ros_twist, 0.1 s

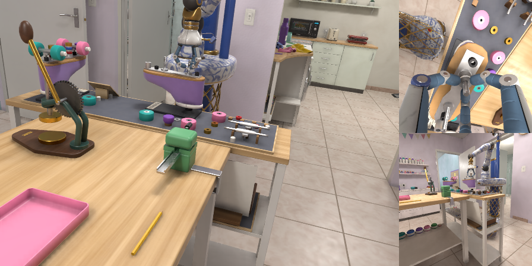R 445 135 985, 5 4 -100, 100 -5 4, 20, tips 0 -19 132, 16 9 133, -15 8 133. Base. Camera 1644 563 1246, -88 -26 -39, -32 94 10

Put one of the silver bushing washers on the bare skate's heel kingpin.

twist: {linear: {x: 0.002, y: 0.002, z: -0.024}, angular: {x: 0.00, y: 0.00, z: 0.00}}
gripper: {position: 0.005}
thumb: {thumb_x: 0.000, thumb_y: 0.000, thumb_z: 0.000}
index: {index_x: 0.000, index_y: 0.000, index_z: 0.000}
middle: {middle_x: 0.000, middle_y: 0.000, middle_z: 0.000}
cmd_vel: {linear: {x: 0.000, y: 0.000}, angular: {z: 0.00}}
